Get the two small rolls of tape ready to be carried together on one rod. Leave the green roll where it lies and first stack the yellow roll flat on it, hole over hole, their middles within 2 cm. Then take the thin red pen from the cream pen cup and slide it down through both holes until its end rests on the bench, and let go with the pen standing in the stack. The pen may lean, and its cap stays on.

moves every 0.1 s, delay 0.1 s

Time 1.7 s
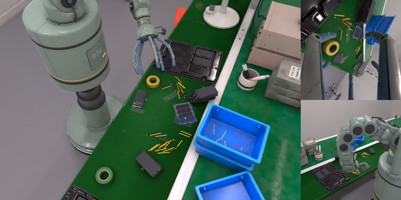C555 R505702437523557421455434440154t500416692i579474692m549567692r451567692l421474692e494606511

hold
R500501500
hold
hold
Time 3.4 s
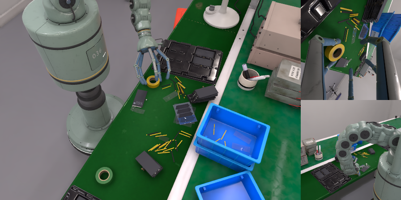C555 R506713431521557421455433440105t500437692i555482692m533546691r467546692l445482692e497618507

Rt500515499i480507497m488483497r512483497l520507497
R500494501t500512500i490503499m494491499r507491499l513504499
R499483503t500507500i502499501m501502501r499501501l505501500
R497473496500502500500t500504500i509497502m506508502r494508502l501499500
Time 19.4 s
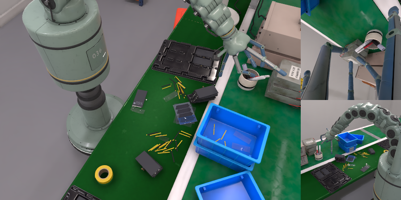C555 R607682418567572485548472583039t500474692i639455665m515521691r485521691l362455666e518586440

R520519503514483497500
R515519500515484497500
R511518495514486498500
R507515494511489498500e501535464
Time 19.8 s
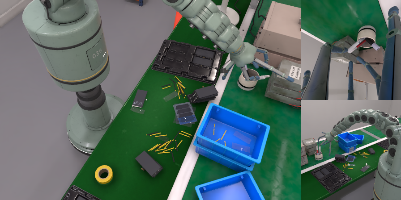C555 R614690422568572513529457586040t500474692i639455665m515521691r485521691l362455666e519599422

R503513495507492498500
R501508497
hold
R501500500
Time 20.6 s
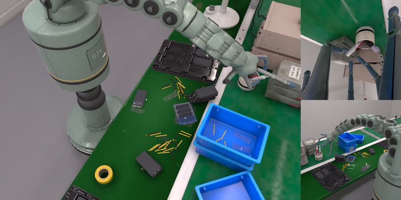C555 R615694422567569526520449584040t500474692i639455665m515521691r485521691l362455666e519610412

hold
R503502501
R506504502
R509507504
R510509504
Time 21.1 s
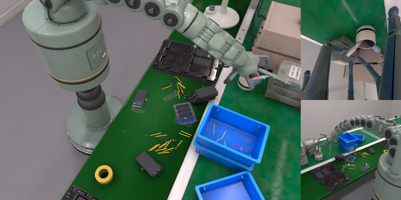C555 R617695422567569526520449584040t500474692i639455665m515521691r485521691l362455666e520612413

R512510506500500499500
R513509505
R511510506
R510508504
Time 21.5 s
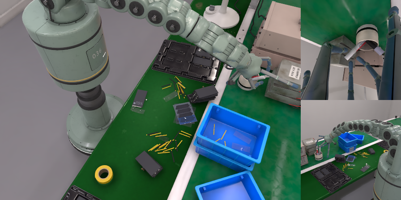C555 R621699425567569526520449584040t500474692i639455665m515521691r485521691l362455666e523619415

R507506503
R505505502
hold
hold
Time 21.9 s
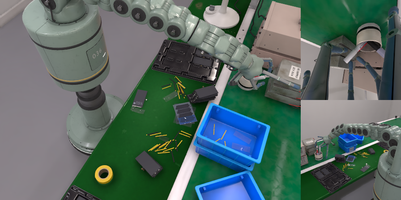C555 R624702426567569526520449584040t500474692i639455665m515521691r485521691l362455666e524626418

hold
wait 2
Rt500506500m497495500r503496500
Rt500511500m493491500r506491500
Rt500512500m493490500r507490500
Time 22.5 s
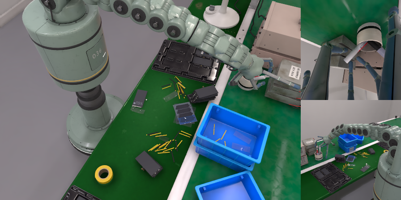C555 R624701426568569526520449584037t500475692i639455665m515520692r485520691l362455666e524627418

Rt500511500m493490500r507490500
Rt500504499i498501502m498497499r502497499l501500501
Rt500502500i499500500m499499500r501499500l500500499
Rt500503499m499498499r501498499l500500499
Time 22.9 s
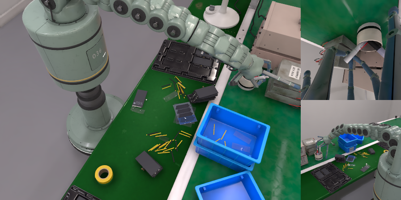C555 R624701426568569526520449584010t500489692i638455665m507509692r493509692l362455666e524627418

Rt500507498i497501503m496495498r504495498l503501503
Rt500509496i494502505m495493497r505493497l506502506
Ri491503507l509503507
Ri491503507l509503507
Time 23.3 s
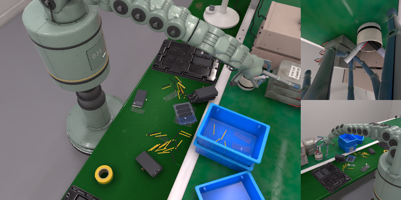C555 R624701426568569526520449584007t500490691i634456669m506508691r494508691l365456669e524627418

Ri491503507l509503507
Ri491503507l509503507
Ri490503506l510503506
Ri490503506l510503506
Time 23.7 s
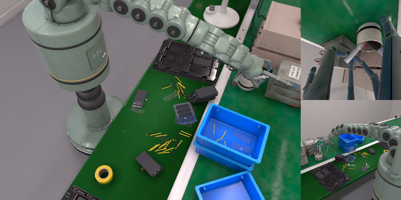C555 R624701426568569526520449584007t500490691i622460678m506508691r494508691l377460678e524627418

R501499500i490503506l510503506
R501496498i492503505l510503505
R501491496i492503504l510503505
R501483496499501501500i493502504r503495498
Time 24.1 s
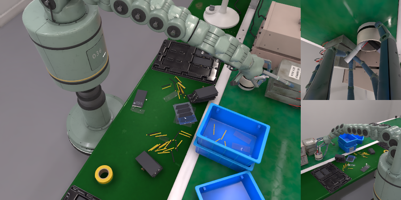C555 R624701425568569526520449584007t500490691i610464686m506508691r494508691l391464686e524626418

R502474497499502502500
R502466501499504503500
R499463502498506505500
R494456499496509507500
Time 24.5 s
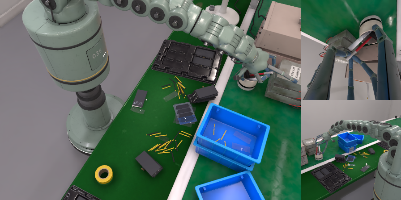C555 R625691424567570523523450584007t500490691i603466689m506508691r494508691l397467689e525616419

R487454493493511508500
R480459483491513508500
R475468477489514509500
R471476472488515510500
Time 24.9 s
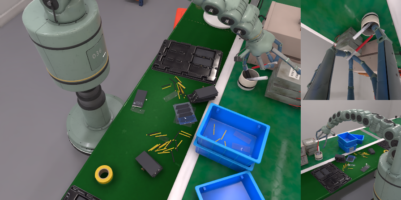C555 R620673420564577507539460583007t500490691i603467689m506508691r494508691l397467689e524591427

R471476471487515509500
R471478470488514509500
R472478469488514509500
R472479468487515509500m497494498r503494498
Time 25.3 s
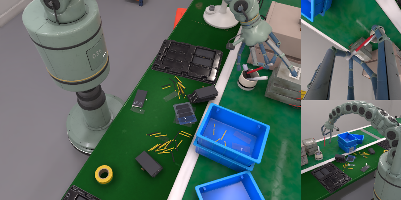C555 R607664407554582482559478578007t500490691i603467689m506508691r494508691l397467689e519576433

R471479469487516508500
R469481467488516508500
R466484466488515509500
R464485465488515509500m497494497r503494497
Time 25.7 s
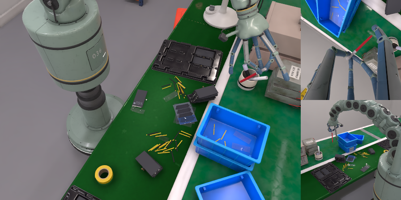C555 R594655392539582459575497566007t500490691i603467689m506508691r494508691l397467689e517569437

R461488466489515509500m497494497r503494497
R459492465490515509500m497494497r503494497
R458495466491514508500m497494498r502494498
R457499467492514508500m497494498r502494498
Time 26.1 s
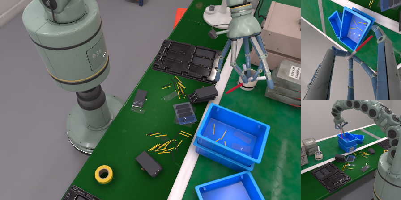C555 R577650377520578441586515549007t500490691i603467689m506508691r494508691l397467689e516567438

R456501467493513508500m497494498r502494498
R456505468494512508500m497493497r503494498
R454507468495512507500m497493497r503494498
R454509470496511507500m497493497r502494497
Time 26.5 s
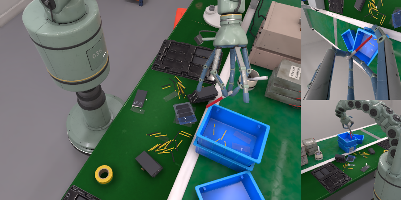C555 R558650363501573432591528531007t500490691i603467689m506508691r494508691l397467689e515568434

R455510471497510507500m497493497r502494497
R455512472497510506500m498493497r502494497
R454513473497509506500m498493497r502494498
R454515473498509506500m498494497r502494498
